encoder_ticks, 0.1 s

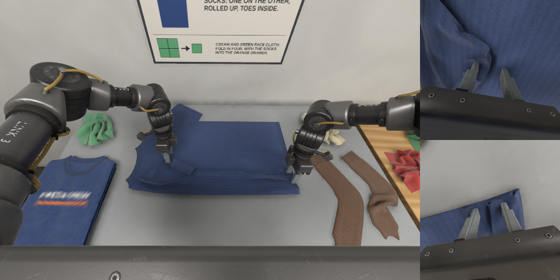R joints 83 40 -121 97 -63 2 56, 425 -331 844, -23 0 -97, -97 1 23, 42. L joints 83 15 -121 76 -62 11 62, 517 180 844, -19 0 -98, 98 -1 -19, 42. Torso joints 827. Base. Head 0 54. Camera 123 1 1512, 58 0 -81, 0 -100 0
2989,2500,675,3146,1330,2069,2690,42,2996,2216,670,2909,1348,2172,2755,42,827,0,0,2048,2049,2667

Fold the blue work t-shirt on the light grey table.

2995,2528,668,3208,1381,1962,2713,45,2998,2237,676,2958,1381,2081,2783,45,827,0,0,2048,2049,2667
